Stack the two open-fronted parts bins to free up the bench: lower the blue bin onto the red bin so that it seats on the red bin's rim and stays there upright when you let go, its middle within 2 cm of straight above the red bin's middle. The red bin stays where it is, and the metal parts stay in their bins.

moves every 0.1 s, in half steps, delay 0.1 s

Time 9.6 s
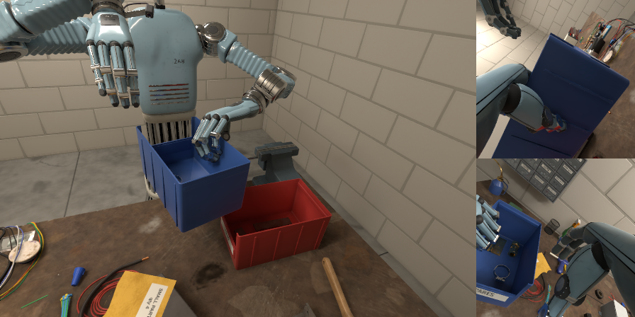C533 R444544386500600500537500407108t516523626i525655627m507655627r489656622l472656603e360527414 L490580381503590456580524554000t516421626i523408626m506408627r489406622l471403607e543563488

L521496505496466502500
L519494504499464502500
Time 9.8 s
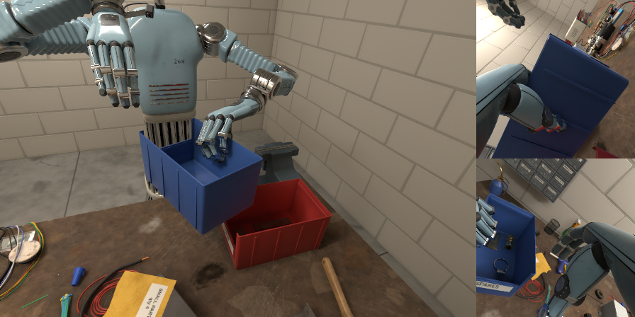C533 R444544386500600500537500407108t516523626i525655627m507655627r489656622l472656603e360527414 L493581381509590456572525565000t516421626i523408626m506408627r489406622l471404606e546561492

L520494503499464502500t502482491l500503500
L522494501497464500500
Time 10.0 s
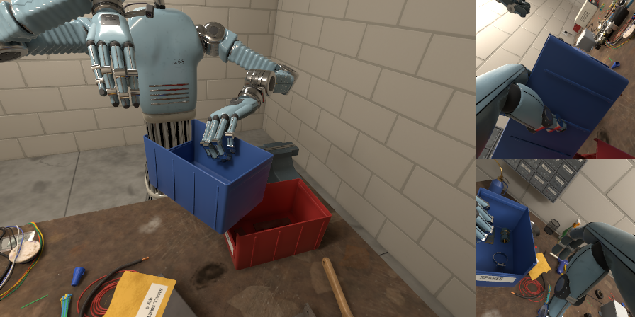C533 R445544386500600500537500407108t516523626i525655627m507655627r489656622l472656603e360527414 L496581382514590458563524574000t516421626i523408626m506408627r489406622l471404606e546562493

L523496502498464499500
L523496502497464500500
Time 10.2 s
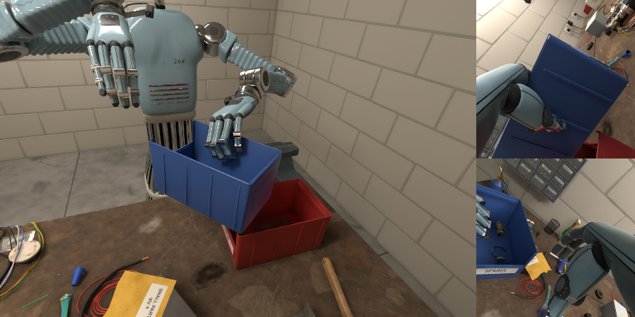C533 R444544386500600500537500407108t516523626i525655627m507655627r489656622l472656603e360527414 L498580382520590461552524582000t517421626i523408626m506408627r489406622l471405606e545565494

L523496502496462499500
L523496502497462498500l501503500
